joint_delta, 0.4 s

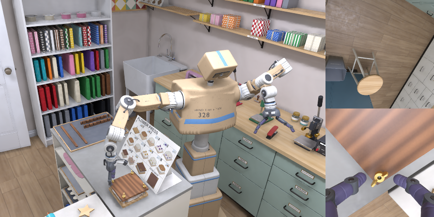R joints -42 105 15 65 -68 22 100, 263 -679 944, 0 0 -100, 92 -39 -1, 40, tips 0 -28 146, 0 28 146. L joints 147 22 -115 113 -71 22 37, 419 205 1193, 42 7 -91, 68 63 37, 126, tips 0 101 127, 0 -100 130. Torso joints 547. Base. Camera 1432 -863 2031, -82 32 -48, 34 94 5

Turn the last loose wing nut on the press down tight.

R550544355541600554091501t500500500i500500500 Lt500500499i500498499 B500500500
